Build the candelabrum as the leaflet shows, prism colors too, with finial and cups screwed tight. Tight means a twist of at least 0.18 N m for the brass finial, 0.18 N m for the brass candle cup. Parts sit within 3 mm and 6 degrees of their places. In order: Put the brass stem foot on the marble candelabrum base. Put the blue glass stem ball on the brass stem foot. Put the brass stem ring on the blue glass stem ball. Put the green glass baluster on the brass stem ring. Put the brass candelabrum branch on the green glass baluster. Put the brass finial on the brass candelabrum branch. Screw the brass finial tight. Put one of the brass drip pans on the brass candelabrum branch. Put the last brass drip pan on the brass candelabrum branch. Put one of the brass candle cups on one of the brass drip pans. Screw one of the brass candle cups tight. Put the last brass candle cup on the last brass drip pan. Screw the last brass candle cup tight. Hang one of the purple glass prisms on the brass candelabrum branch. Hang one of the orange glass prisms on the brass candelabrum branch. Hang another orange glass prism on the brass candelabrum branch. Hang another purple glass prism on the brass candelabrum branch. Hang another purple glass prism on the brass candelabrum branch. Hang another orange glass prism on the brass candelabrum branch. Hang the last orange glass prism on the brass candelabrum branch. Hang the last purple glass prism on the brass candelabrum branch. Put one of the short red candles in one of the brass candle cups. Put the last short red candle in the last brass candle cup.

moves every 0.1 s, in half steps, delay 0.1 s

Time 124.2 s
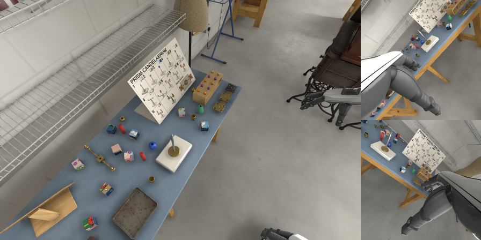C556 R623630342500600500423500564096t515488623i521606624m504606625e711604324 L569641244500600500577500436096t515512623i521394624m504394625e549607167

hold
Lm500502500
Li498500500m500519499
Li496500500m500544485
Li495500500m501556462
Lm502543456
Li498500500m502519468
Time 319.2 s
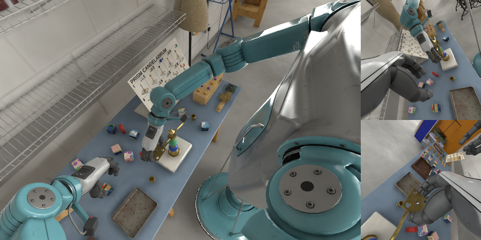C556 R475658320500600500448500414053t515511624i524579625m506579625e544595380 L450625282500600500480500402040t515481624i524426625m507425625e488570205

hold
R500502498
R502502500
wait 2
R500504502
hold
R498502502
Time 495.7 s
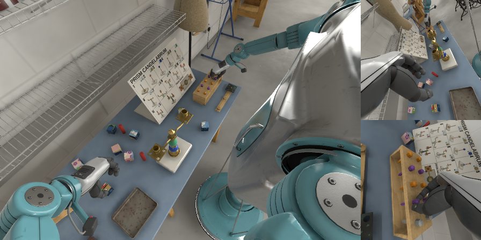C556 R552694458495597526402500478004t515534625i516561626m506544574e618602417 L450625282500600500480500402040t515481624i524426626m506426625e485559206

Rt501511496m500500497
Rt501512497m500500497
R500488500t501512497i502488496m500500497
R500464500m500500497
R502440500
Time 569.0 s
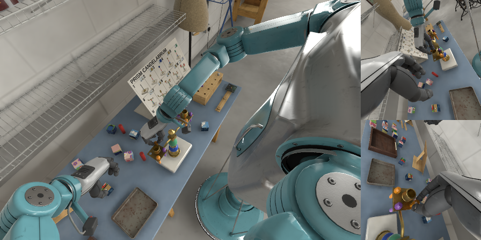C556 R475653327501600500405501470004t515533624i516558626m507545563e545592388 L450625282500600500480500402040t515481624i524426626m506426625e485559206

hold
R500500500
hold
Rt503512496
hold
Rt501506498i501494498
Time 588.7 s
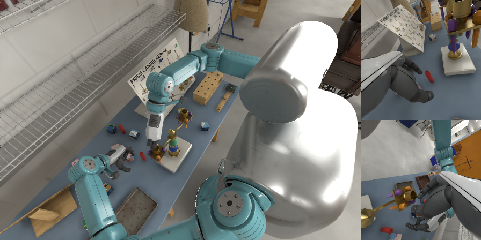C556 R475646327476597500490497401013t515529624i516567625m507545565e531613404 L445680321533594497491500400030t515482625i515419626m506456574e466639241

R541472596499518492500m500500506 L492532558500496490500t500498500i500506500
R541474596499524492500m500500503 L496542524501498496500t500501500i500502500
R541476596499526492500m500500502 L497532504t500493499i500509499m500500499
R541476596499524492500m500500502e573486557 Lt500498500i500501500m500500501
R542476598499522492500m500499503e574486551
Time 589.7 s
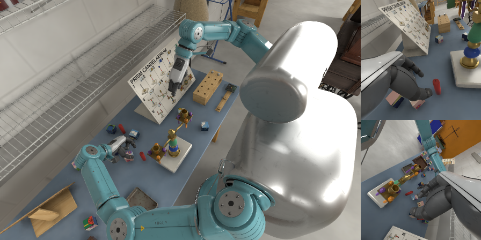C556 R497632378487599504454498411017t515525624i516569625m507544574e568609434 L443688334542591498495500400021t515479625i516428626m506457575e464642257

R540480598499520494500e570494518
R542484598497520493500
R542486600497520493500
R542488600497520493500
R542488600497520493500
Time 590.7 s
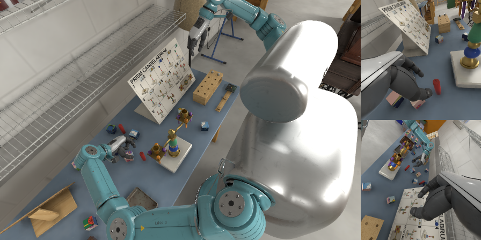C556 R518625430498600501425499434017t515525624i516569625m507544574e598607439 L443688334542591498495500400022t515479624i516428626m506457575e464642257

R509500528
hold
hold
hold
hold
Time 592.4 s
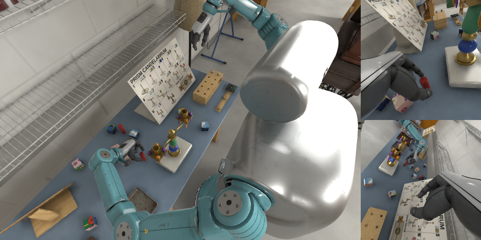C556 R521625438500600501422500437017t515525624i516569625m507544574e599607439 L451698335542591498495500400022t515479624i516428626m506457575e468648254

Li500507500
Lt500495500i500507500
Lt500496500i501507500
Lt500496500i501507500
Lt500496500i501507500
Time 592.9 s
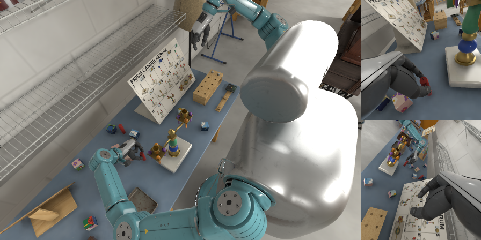C556 R521625438500600501422500437017t515525624i516569625m507544574e599607439 L451698335542591498495500400009t515471625i515437626m506457575e468648254

Lt500497499i500505498m500500499
Lt500491497i501510496m500500497
Lt501484495i502515494
Lt502483495m500500497
Lt502483495i503515495m500500497
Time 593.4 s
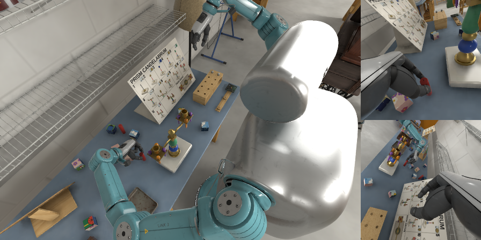C556 R521625438500600501422500437017t515525624i516569625m507544574e599607439 L451698335542591498495500400006t515470624i516441625m506456572e468648254

L500486500m500500497
L500462500t502484495i503516494m500500497
L502434498500498500500m500500497
L505412495500494500500e485464471
L508398491500490500500m500500497e484456465
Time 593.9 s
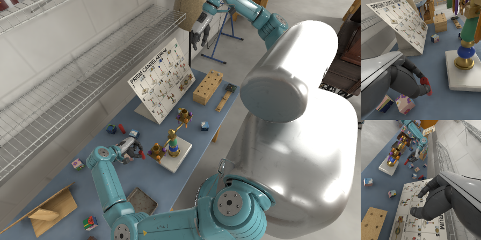C556 R521625438500600501422500437017t515525624i516569625m507544574e599607439 L451691335542591498495500400006t515469624i517441626m506456568e466645253

L510390490500488498500
L512390490500488498500m500500497
L512390490500490500500
L515392486498490500500
L517392483500488498500t503485495m500499498
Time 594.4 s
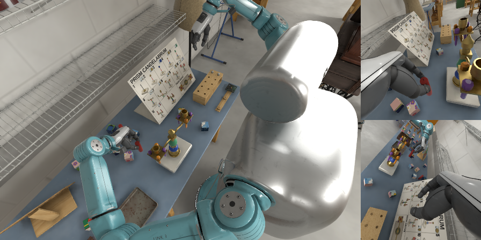C556 R521625438500600501422500437017t515525624i516569625m507544574e599607439 L454663332542591502505500400006t515469624i517441626m506456564e463634244

L524396478500488498500
L531400471500488500500e497452469
L541408464500490500500
L550418456500490498500
L548444457500492498500
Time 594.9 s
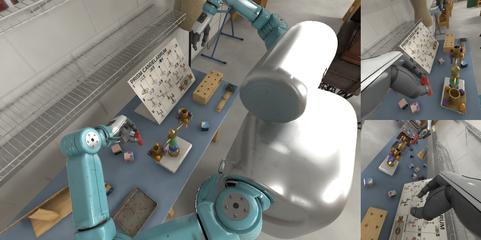C556 R521625438500600500422500437017t515525624i516569625m507544574e599607439 L461636326541591506516500401006t516469624i517441626m506455562e463623236

L536484468500494498500
L519508483
L507508493
hold
L500500500498500500500
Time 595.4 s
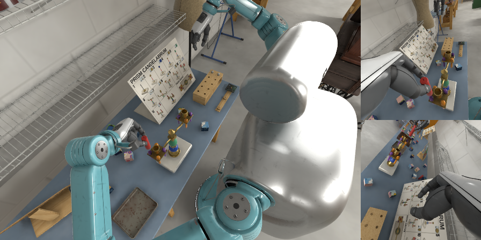C556 R521625438500600501422500437017t515525624i516569625m507544574e599607439 L469630319542591509520500402006t516469624i517441626m506455562e466620228

hold
hold
L519504505
L537506508500500502500
L535512508
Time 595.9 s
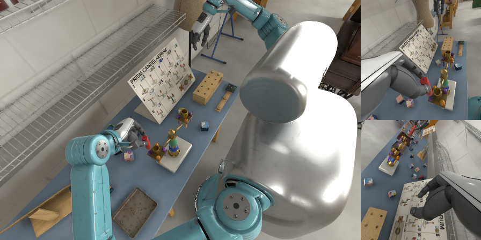C556 R521625438500600501422500437017t515525624i516569625m507544574e599607439 L471630319542591508521499402006t516469624i517441626m506455562e465620228

L520516503
L508512501
hold
hold
hold
L500502500498500500500
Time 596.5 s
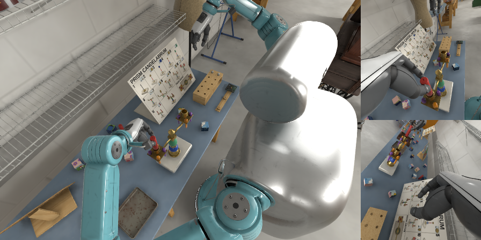C556 R521625438500600501422500437017t515525624i516569625m507544574e599607439 L476633320541591508521499402006t516469624i517441626m506455562e466621228

L498504500
L498504502
L500506500
L502506500
L500506500
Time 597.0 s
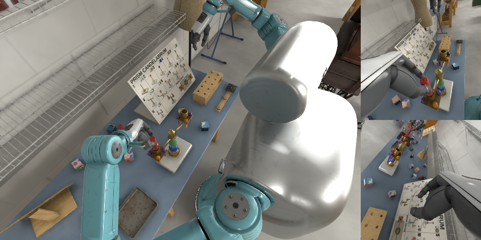C556 R521625438500600501422500437017t515525624i516569625m507544574e599607439 L476634320541591507521498402006t516469624i517441626m506455562e466621228

L500506500
L500506500t503484495
L500508500
L500510500
L500510500
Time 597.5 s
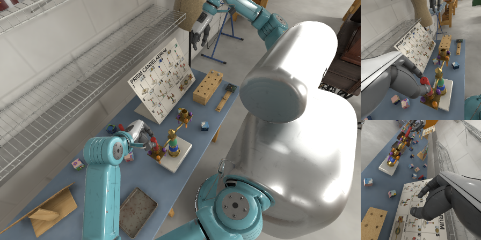C556 R521625438500600501422500437017t515525624i516569625m507544574e599607439 L476636321541591507521498402006t516469624i517441626m506455562e466622228

L500510500
L500510500
L500508500
L500506500
L500506500
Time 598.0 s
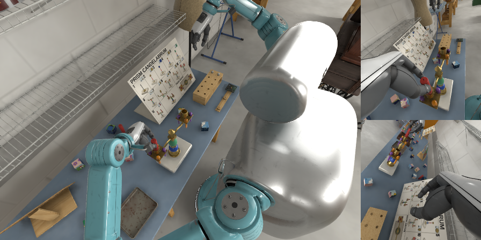C556 R521625438500600501422500437017t515525624i516569625m507544574e599607439 L476638321541591507521498402006t516469624i517441626m506455562e466623227

hold
hold
hold
Lt501492498i500508498
Lt500499500i500501500
Lt500501500i500499500
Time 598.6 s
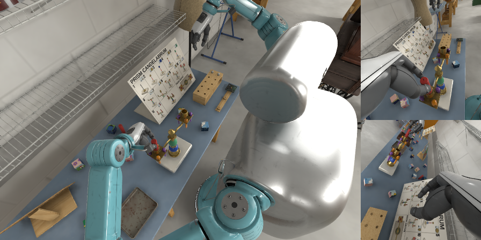C556 R521625438500600501422500437017t515525624i516569625m507544574e599607439 L476639321541591507521498402007t516470624i516440626m506455562e467623227

Lt500502500i501499500
Lt500502500i500498500
Lt500503500i500498500
Lt500508500i500490499m500501504
Li499490499
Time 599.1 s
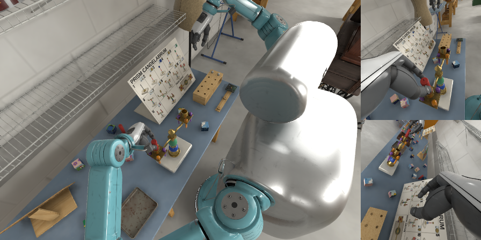C556 R521625438500600501422500437017t515525624i516569625m507544574e599607439 L476639321541591507521498402012t516473624i516437626m506455562e467623227

Lt499504500m500501509
Lm500501507
Lm500500506
Lm500500503
hold
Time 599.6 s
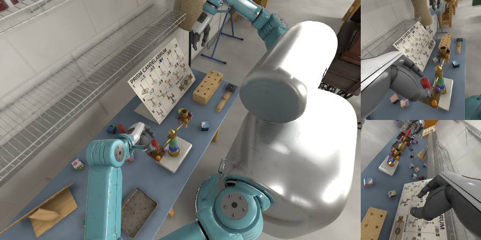C556 R521625438500600501422500437017t515525624i516569625m507544574e599607439 L476639321541591507521498402021t515479624i515428625m506457573e467623227

Lm500500501
L494486499
L482462497
L462452510500494500500m500500501
L439462534500482500500
L424484556500472500500
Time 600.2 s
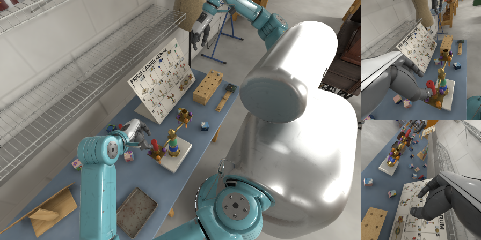C556 R521624438500600501422500437017t515525624i516569625m507544574e599607439 L472633321541591508522498402021t515479624i515427625m506457574e465621229

L420508568500468502500e481496552
L424528568500466502500e486502546
L429544561502462502500e492510537
L434558556502460500500
L436570556502460500500
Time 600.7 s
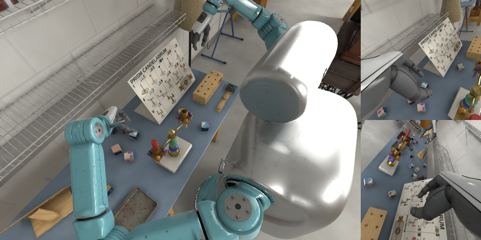C556 R521624438500600501422501437017t515525624i516569625m507544574e599607439 L452635337537591519548498413021t515479624i515427625m506457574e461621242

L438576556502462502500
L438582554502462502500
L440584553502462502500
L443588551500462502500
L445588550500462502500
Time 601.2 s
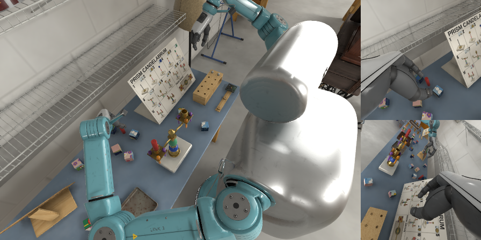C556 R521625438500600501422501437017t515525624i516569625m507544574e599607439 L435655352529591531575498434021t515479624i515427625m506457574e460629253

L447592548502462502500
L450592544502462502500
L455592541502462502500e516534560
L466584533502470502500e516528551
L478570521
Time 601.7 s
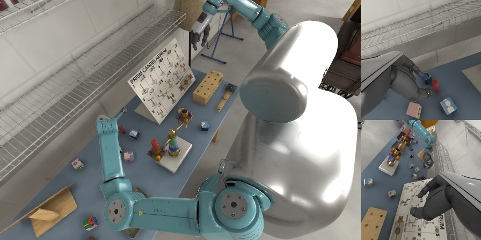C556 R521625438500600501422501437017t515525624i516569625m507544574e599607439 L421678364517591539593498462021t515479624i515427625m506457574e463638268

L490548509500494502500
L498522502500498502500
hold
hold
L500514512
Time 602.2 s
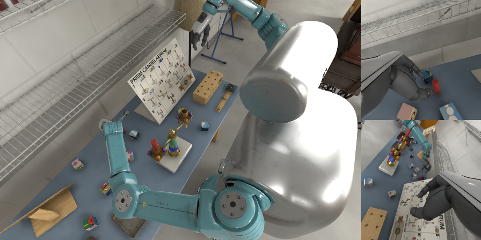C556 R521625438500600501422500437017t515525624i516569625m507544574e599607439 L418688367514591540595500469021t515479624i515427625m506457574e465641273

L498526524
L501534529
L502536525
L505536519
L504528515
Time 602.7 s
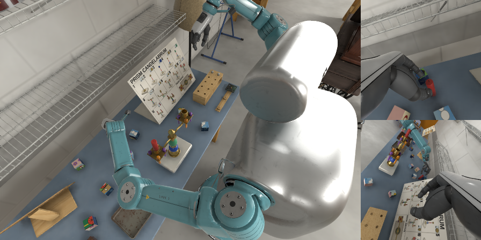C556 R521625438500600501422501437017t515525624i516569625m507544574e599607439 L418694372514591540595499469021t515479624i515427625m506457574e467643280

L502516511
hold
hold
hold
Lt500495500i500504500
hold
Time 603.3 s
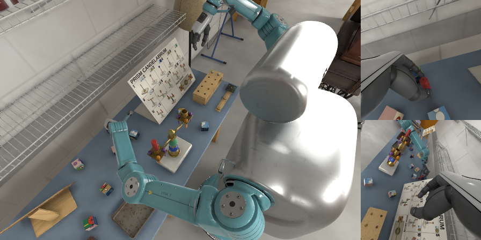C556 R521625438500600501422500437017t515525624i516569625m507544574e599607439 L418698374513591540595500469021t515478624i515427625m506457574e469645283

Li500504500
Lt500496500i500504500
Lt500496500i500504500
Lt500496500i500504500
Lt500496500i500504500
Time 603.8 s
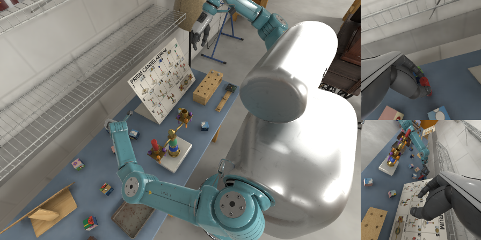C556 R521625438500600501422500437017t515525624i516569625m507544574e599607439 L418698374513591540595500469011t515471624i516434625m506457574e469645283

Lt500496500i500504500
Lt500496500i500504500
Lt499500500i500501500
Lt500495498i501506498m500500499
Lt501489496i502511496m500500497
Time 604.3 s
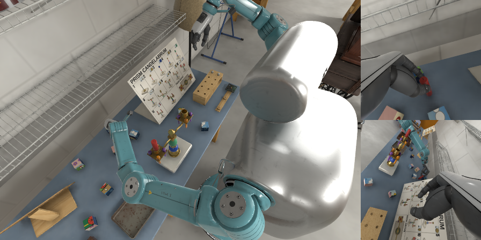C556 R521625438500600501422500437017t515525624i516569625m507544574e599607439 L418698374513591540595500469007t515469625i515437626m506457574e469645283

Lt502484495i502514495
Lm500500497
Lm500500497
Lm500500497
L500486500m500500497
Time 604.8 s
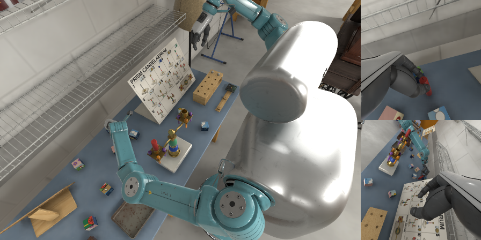C556 R521625438500600501422500437017t515525624i516569625m507544574e599607439 L418698374513591540595500469005t515467624i516438625m507457570e469645283

L500460500
L504434499500506500500m500500497
L517414497500516500500
L534412494500522500500m500500497e475464465
L552420491500524500500e478468460
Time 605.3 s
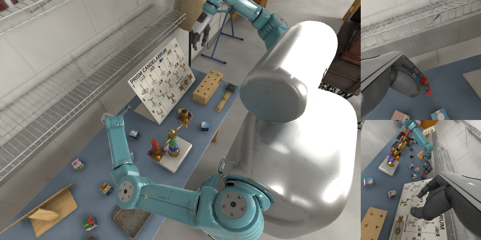C556 R521625438500600501422500437017t515525624i516569625m507544574e599607439 L421683373516591539593500462005t515467624i516438625m507457566e466641279

L567432489500528500500m500499498e482476460
L575438488498534498500
L579436487498538498500
L586434486500538498500m500499499
L590434485500536498500
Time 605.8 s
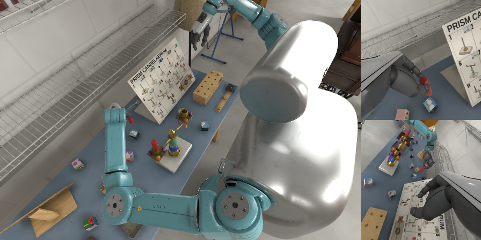C556 R521625438500600500422500437017t515525624i516569625m507544574e599607439 L439665371526591533579500438005t515467624i516438625m507456564e462634269

L590434485500534498500
L590436485498532498500
L591436487498532500500
L591436487500532500500e492470501
L592436485500534498500
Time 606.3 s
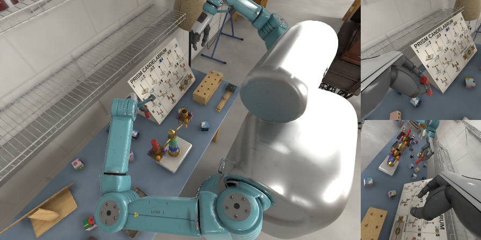C556 R521625438500600501422500437017t515525624i516569625m507544574e599607439 L463648367534591524557500418005t515467624i516438625m507455563e460629265

L592436485498534498500
L593434487500532498500
L591436487500532498500
L587442486498532498500
L571464490498528498500
